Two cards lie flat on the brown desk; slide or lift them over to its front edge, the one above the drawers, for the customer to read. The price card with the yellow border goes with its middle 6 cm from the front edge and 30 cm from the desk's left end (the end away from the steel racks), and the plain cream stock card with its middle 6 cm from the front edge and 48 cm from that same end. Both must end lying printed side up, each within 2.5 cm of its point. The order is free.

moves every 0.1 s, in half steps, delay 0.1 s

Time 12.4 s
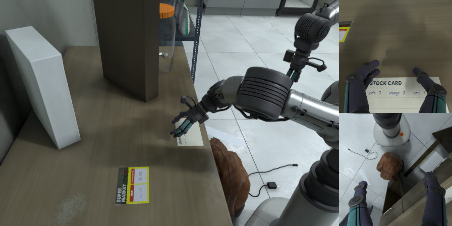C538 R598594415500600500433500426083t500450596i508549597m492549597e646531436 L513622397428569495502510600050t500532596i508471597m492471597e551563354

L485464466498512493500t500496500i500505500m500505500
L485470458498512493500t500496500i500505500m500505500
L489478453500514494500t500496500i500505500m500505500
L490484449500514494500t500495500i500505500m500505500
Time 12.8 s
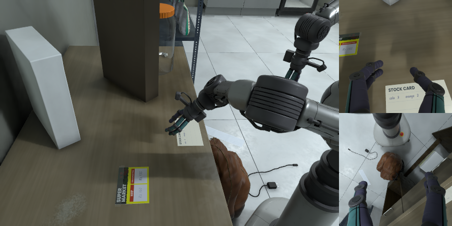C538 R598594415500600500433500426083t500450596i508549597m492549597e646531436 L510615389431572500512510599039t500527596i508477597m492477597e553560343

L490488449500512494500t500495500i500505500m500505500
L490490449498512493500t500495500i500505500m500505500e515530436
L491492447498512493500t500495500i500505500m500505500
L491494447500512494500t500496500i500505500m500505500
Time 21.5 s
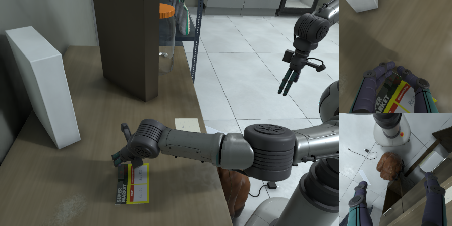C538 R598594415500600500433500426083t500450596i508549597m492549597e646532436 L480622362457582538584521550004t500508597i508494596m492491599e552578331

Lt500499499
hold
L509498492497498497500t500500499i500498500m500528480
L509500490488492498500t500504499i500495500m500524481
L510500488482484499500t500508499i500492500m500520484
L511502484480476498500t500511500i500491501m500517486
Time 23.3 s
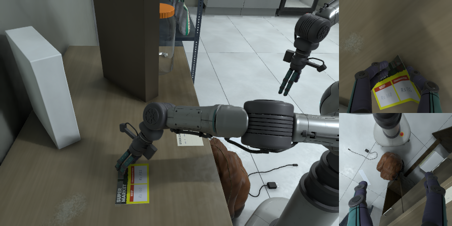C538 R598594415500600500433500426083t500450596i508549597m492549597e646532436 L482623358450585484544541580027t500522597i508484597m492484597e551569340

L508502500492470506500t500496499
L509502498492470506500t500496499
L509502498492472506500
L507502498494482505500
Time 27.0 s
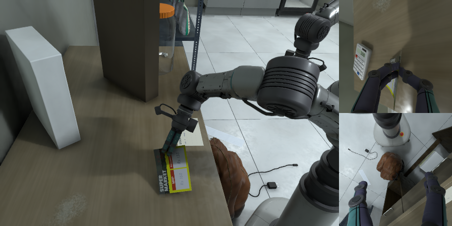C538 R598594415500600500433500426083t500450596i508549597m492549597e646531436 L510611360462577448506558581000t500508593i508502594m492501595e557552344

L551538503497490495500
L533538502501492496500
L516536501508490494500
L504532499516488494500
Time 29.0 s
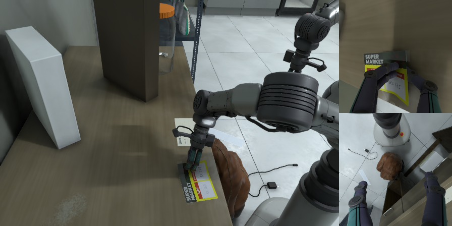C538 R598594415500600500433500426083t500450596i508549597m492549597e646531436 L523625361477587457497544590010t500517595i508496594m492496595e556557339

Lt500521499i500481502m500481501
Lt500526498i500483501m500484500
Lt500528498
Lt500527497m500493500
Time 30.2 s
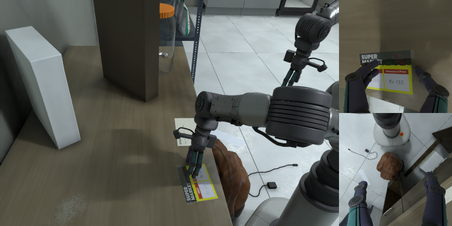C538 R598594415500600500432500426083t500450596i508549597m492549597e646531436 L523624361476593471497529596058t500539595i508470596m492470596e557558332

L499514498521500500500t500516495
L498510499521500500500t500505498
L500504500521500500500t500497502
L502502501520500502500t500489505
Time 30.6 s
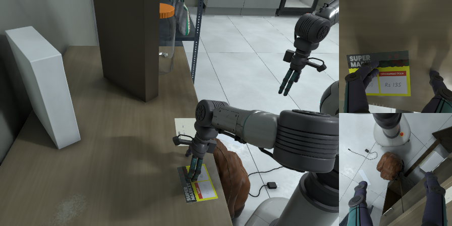C538 R598594415500600500432500426083t500450596i508549597m492549597e646531436 L523627361476596488497512599075t500556590i508470596m492470596e559563323

L504502501521502500500t500483505e515516471
L507506506520506496500t500483504e514456510
L503504505519500499500t500487502e515402555
L498502501511496503500t500492501m500504502e509426553
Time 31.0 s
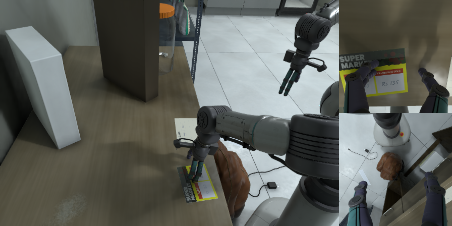C538 R598594415500600500433500426083t500450596i508549597m492549597e646531436 L523627362477597503499497600060t500539596i508470596m492465595e562562320

L495504503506496502500t500495500m500506503
L496504505t500496500m500507503
L498506506m500509503
L498506508m500511502
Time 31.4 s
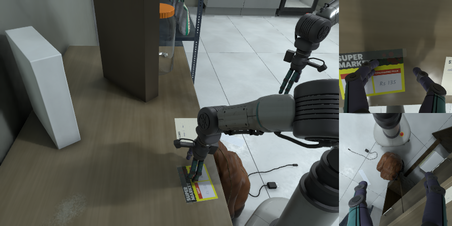C538 R598594415500600500433500426083t500450596i508549597m492549597e646531436 L523626362476597505496494600054t500532596i508470596m492463596e564552327

L498506508m500513502
L498506508m500515502
L498504508m500518501
L500498508502500501500m500520501
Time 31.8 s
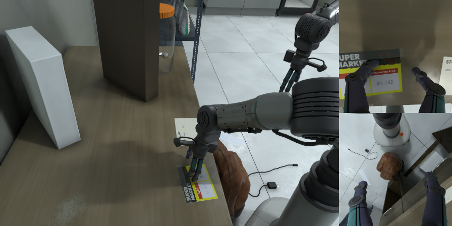C538 R598594415500600500433500426083t500450596i508549597m492549597e646531436 L523626364476597505497494600055t500531596i508470596m492461596e563552328

L502488507498500501500m500520500
L507466504493500508500m500511499
L511444503489500516500m500496499
L518436503486500519500m500491500e547432537
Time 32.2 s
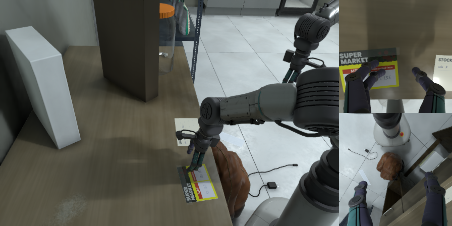C538 R598594415500600500432500426083t500450596i508549597m492549597e646531436 L524621365472596501497498600045t500531596i508470596m492480597e565549329

L522438503486502519500m500490500e566412578
L525448501489502516500e574420595
L521460500494500513500e566446585
L511478499e539474549
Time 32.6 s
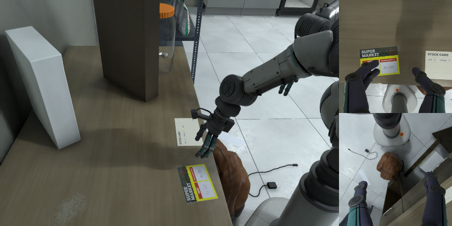C538 R598594415500600500433500426083t500450596i508549597m492549597e646531436 L528609365460591493497506600050t500531596i508470596m492471597e578533343

L502492499499500502500e512492516
Le499498502
hold
hold
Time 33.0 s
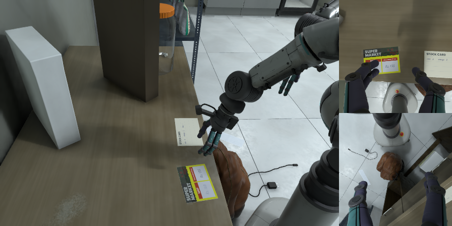C538 R598594415500600500433500426083t500450596i508549597m492549597e646531436 L529607365458590493497507600050t500531596i508470596m492470597e583529349

hold
hold
hold
hold
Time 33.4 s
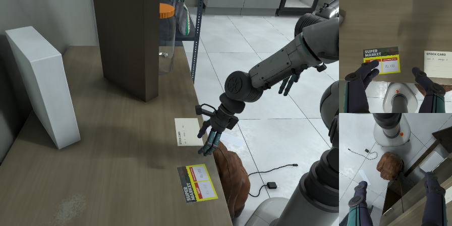C538 R598594415500600500433500426083t500450596i508549597m492549597e646531436 L529607365458590493497507600050t500531596i508470596m492470597e583529349

hold
hold
hold
hold
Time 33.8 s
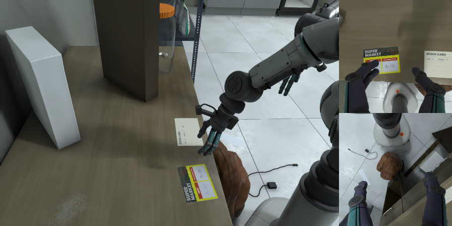C538 R598594415500600500433500426083t500450596i508549597m492549597e646531436 L529607365458590493497507600050t500531596i508470596m492470597e583529349

done
